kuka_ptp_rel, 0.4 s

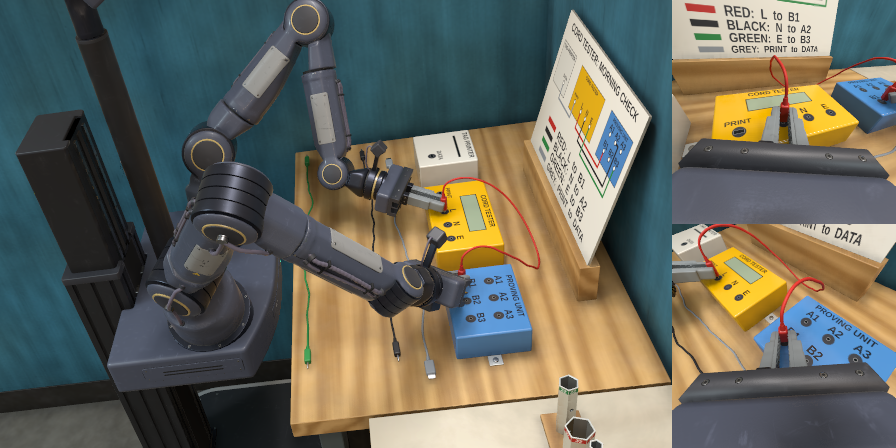R joints 25 29 11 111 66 30 50, 527 -177 78, 53 63 -56, 77 -64 0, 11. L joints 5 47 16 130 -6 -64 148, 525 55 77, 90 -36 -23, -37 -93 0, 11. Torso joints 494. Camera 397 -1170 1003, -6 79 -61, 99 -3 -13

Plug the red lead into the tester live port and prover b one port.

R: PTP_REL {A1 0.58, A2 1.18, A3 0.31, A4 -0.12, A5 0.96, A6 -0.40, A7 -1.72}
R: GRIP(0.0)
L: PTP_REL {A1 0.38, A2 1.53, A3 -0.31, A4 -0.44, A5 -0.81, A6 -0.91, A7 -0.10}
L: GRIP(0.0)
